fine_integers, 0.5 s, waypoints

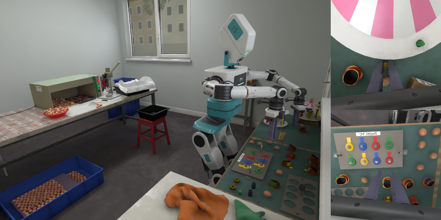R 440 -231 912, 0 0 -100, 8 100 0, 26. L 447 390 779, 0 0 -100, -57 82 0, 14. Base. Camera 705 -1366 1448, -65 69 -33, 74 67 -4
43990,-23074,91216,1250,31389,4,2553,44653,38953,77882,9348,-29967,-43,1390,0,0,0

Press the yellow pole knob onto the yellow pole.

43974,-23095,91225,1250,31387,5,2553,44155,37912,89045,9367,-29975,-27,0,0,0,3
